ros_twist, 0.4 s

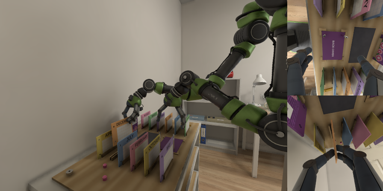R 640 183 153, -9 70 -71, -99 0 13, 0, tips 0 -7 145, 12 8 146, -12 8 146. L 443 89 139, 11 0 -99, 99 -4 11, 117, tips 0 68 146, 12 -66 147, -12 -66 147. Base. Camera 241 731 357, 48 -87 -11, -88 -48 -3

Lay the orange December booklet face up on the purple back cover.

right_twist: {linear: {x: -0.032, y: -0.196, z: 0.062}, angular: {x: 0.21, y: 0.67, z: 0.00}}
right_gripper: {position: 0.000}
right_thumb: {thumb_x: 0.000, thumb_y: 0.000, thumb_z: 0.000}
right_index: {index_x: 0.000, index_y: 0.000, index_z: 0.000}
right_middle: {middle_x: 0.000, middle_y: 0.000, middle_z: 0.000}
left_twist: {linear: {x: 0.050, y: -0.050, z: 0.103}, angular: {x: 0.07, y: -0.68, z: -0.15}}
left_gripper: {position: 0.117}
left_thumb: {thumb_x: 0.000, thumb_y: 0.000, thumb_z: 0.000}
left_index: {index_x: 0.000, index_y: 0.000, index_z: 0.000}
left_middle: {middle_x: 0.000, middle_y: 0.000, middle_z: 0.000}
cmd_vel: {linear: {x: 0.000, y: 0.000}, angular: {z: 0.000}}
